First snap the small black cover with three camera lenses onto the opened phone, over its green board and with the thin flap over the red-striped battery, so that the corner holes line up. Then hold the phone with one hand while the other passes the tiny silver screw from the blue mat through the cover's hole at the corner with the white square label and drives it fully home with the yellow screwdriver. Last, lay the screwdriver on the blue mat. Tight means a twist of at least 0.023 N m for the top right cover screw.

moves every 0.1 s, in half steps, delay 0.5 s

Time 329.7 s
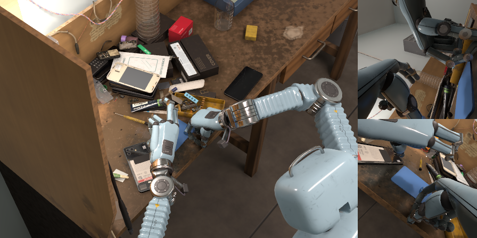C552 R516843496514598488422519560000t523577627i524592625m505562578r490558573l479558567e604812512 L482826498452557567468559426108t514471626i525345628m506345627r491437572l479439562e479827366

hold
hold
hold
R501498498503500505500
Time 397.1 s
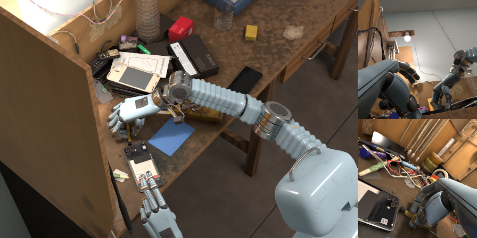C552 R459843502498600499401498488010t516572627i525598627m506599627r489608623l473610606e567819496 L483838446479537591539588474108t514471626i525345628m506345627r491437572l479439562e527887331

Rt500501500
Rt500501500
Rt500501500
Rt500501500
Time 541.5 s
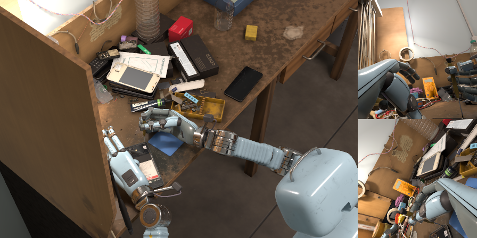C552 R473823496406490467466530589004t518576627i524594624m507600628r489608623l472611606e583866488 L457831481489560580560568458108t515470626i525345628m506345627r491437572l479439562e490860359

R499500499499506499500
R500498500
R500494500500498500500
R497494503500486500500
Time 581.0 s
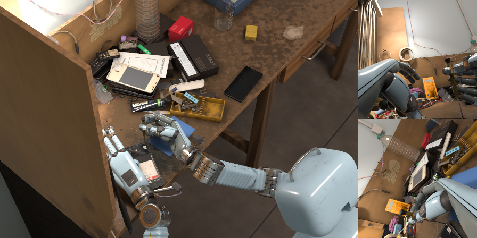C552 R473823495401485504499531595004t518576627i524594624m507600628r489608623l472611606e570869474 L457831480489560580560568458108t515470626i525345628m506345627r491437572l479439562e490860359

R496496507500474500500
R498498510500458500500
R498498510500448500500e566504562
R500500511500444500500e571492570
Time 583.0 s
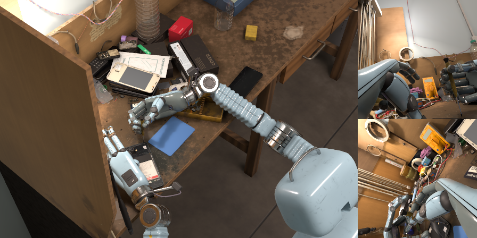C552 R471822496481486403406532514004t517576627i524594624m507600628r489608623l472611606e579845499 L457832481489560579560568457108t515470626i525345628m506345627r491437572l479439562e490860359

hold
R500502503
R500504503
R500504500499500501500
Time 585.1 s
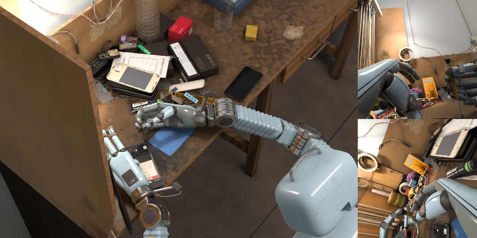C552 R472823496432486428428532562004t518576627i524594624m507600628r489608623l472611606e597855502 L457831481489560580560568457108t515470626i525345628m506345627r491437572l479439562e490860359

R503506489499550501500e436510440
R502506487497550500500e437498444
R499504490499542499500
R499504493500530500500
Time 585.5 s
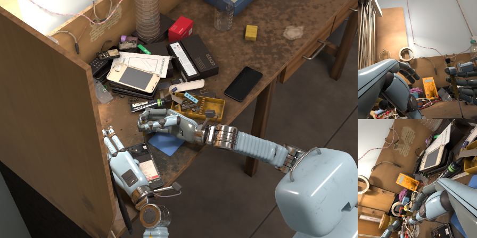C552 R473823496410486458456531584004t518576627i524594624m507600628r489608623l472611606e587867490 L457831481489560580560568458108t515470626i525345628m506345627r491437572l479439562e490860359

R500502494500518500500
R500500497
R500496500
R500494500499498501500
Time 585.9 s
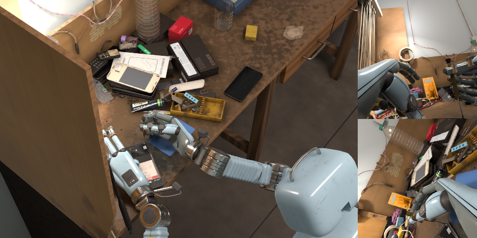C552 R473823495401485494489531594004t518576627i524594624m507600628r489608623l472611606e573869477 L457831481489560579560568458108t515470626i525345628m506345627r491437572l479439562e490860359

R497494503499488501500
R496498507500474500500
R497500508500460500500e549508547
R498500510500450500500e566502562
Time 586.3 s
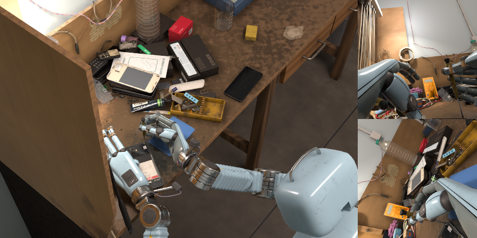C552 R473823494402485509504531595004t518576627i524594624m507600628r489608623l472611606e567868472 L457832481489560580560568458108t515470626i525345628m506345627r491437572l479439562e490860359

R500498511501444499500e573494566
R498498510501444499500e571482568
R497500508500444500500e570468569
R497500508500444500500
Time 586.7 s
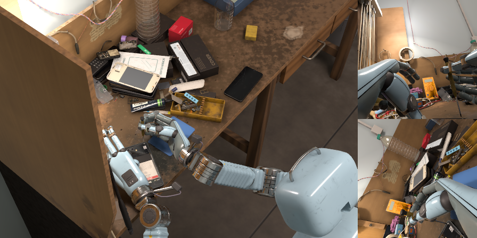C552 R472822495401485499494532595004t517576627i524594624m507600628r489608623l472611606e570868475 L457831481489560580560568457108t515470626i525345628m506345627r491437572l479439562e490860359

R497500508500444500500
R497500511500448500500e539436554
R497498514500450500500e505458526
R494498511501450499500e466484497
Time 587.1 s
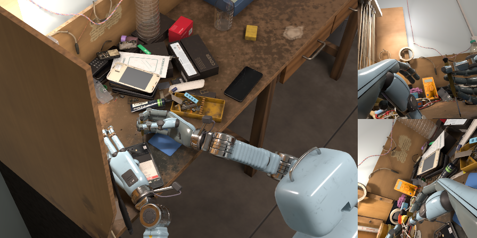C552 R471822495409485461458532585004t517576627i524594624m507600628r489608623l472611606e584867488 L457831481489560579560568457108t515470626i525345628m506345627r491437572l479439562e490860359

R493496507500448500500e441482485
R490498504500444500500
R490496501501450501500
R493496498501462501500
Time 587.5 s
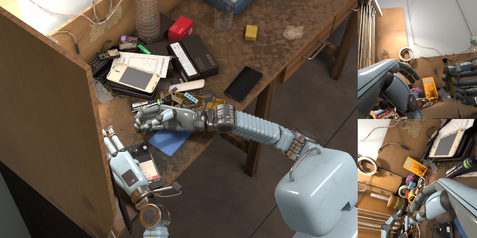C552 R471822495433485427427532560004t517576627i524594624m507600628r489608623l472611606e595855501 L457831481489560579560568457108t515470626i525345628m506345627r491437572l479439562e490860359

R497498500501476501500
R500502500
hold
hold
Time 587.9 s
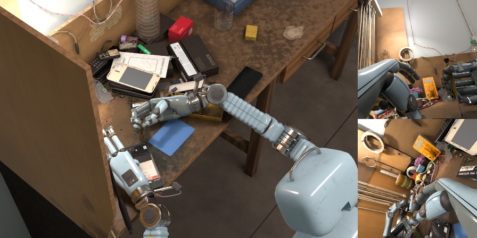C552 R471822496467485407409533527004t517576627i524594624m507600628r489608623l472611606e584849499 L457831481489560579560568457108t515470626i525345628m506345627r491437572l479439562e490860359

R499502501
R499504501
R500506500499500499500
R500506500
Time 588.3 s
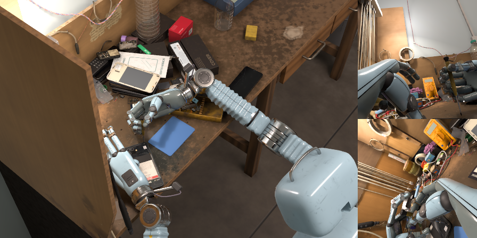C552 R471822495487485402405531508004t517576627i524594624m507600628r489608623l472611606e574840497 L457832481489560579560568458108t515470626i525345628m506345627r491437572l479439562e490860359

R500506500
hold
R500506500500502500500
R501506501500510500500
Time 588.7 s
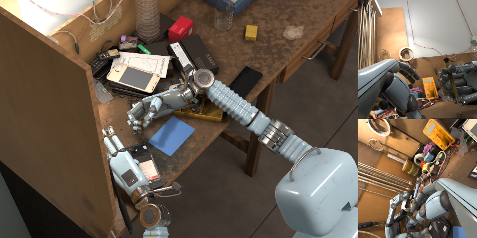C552 R471822495486485402406532509004t517576627i524594624m507600628r489608623l472611606e574841497 L457832481489560579560568457108t515470626i525345628m506345627r491437572l479439562e490860359

R506506503500522500500
R507506502500536497500
R508506500500546497500
R511508497500550500500
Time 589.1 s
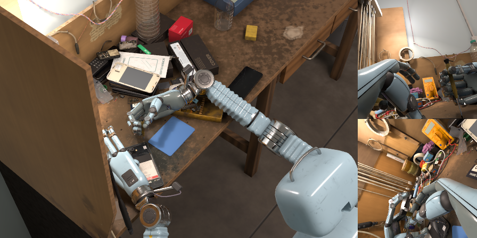C552 R471823495486484402406532508004t518576627i524594624m507600628r489608623l472611606e574841497 L457831481489560579560568457108t515470626i525345628m506345627r491437572l479439562e490860359

R513508496500550500500
R511508492500548500500
R509508489500546500500
R507506490500548500500
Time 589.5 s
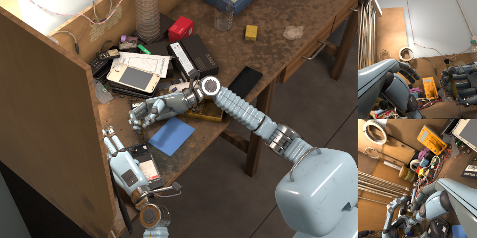C552 R471823496470484406408532524004t518576627i524594624m507600628r489608623l472611606e582849499 L457831481489560580560568457108t515470626i525345628m506345627r491437572l479439562e490860359

R506506492500550500500
R506506492499550501500
R504506493497550500500
R504506493497552500500
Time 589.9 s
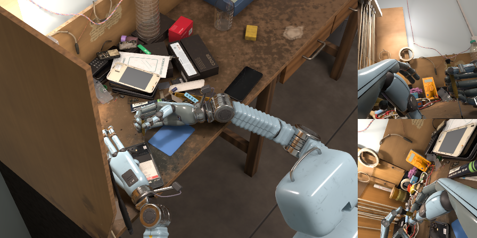C552 R472823496437485423424532556004t518576627i524594624m507600628r489608623l472611606e596855502 L457831481489560580560568457108t515470626i525345628m506345627r491437572l479439562e490860359

R502506490499552501500
R502506487500550500500e437510438
R500506489499548499500e440496447
R500506492497540500500
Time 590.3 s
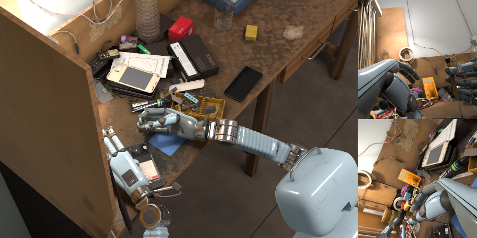C552 R473823495414485451448531580004t518576627i524594624m507600628r489608623l472611606e589866492 L457832481489560580560568458108t515470626i525345628m506345627r491437572l479439562e490860359

R500506492499530501500
R500502494500516500500
R499500499
R500498500
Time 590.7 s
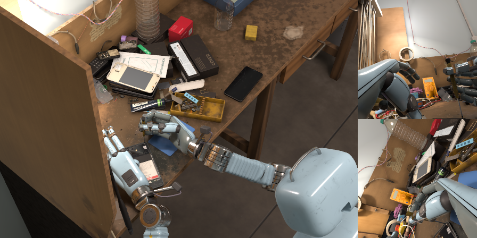C552 R473823495402484486482531593004t518576627i524594625m507600628r489608623l472611606e576871478 L457832480489560580560568458108t515470626i525345628m506345627r491437572l479439562e490860359

R500496500
R497494503500488500500
R496496507500472500500
R498498510500458500500e552506550
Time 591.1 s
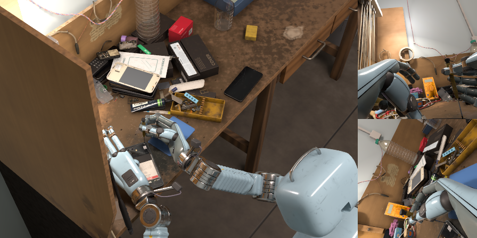C552 R473823494402484508502531595004t518576627i524594625m507600628r489608623l472611606e568870470 L457832480489560580560568458108t515470626i525345628m506345627r491437572l479439562e490860359

R498500510500448500500e566502565
R500500511500444500500e570494569
R498500510500444500500e570482572
R498498510501444499500
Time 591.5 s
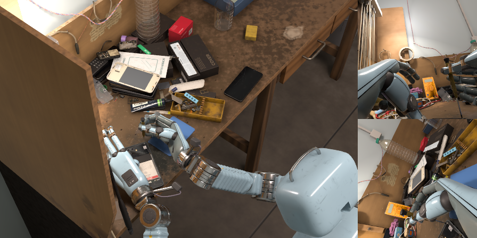C552 R472822494401484505499532595004t517577627i524594624m507600628r489608623l472611606e568869471 L457832480489560580560568457108t515470626i525345628m506345627r491437572l479439562e490860359

R497498508501444499500
R497498508500444500500
R497498511500446500500e537438553
R496498513500448500500e504452527
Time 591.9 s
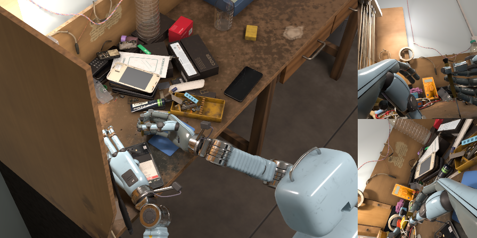C552 R472822495406484470466532588004t517577627i524594624m507600628r489608623l472611606e580870483 L457831481489560580560568457108t515470626i525345628m506345627r491437572l479439562e490860359

R493498513500446500500e470466507
R491498508500444500500e444468493
R491496506501446501500
R493492501501454501500
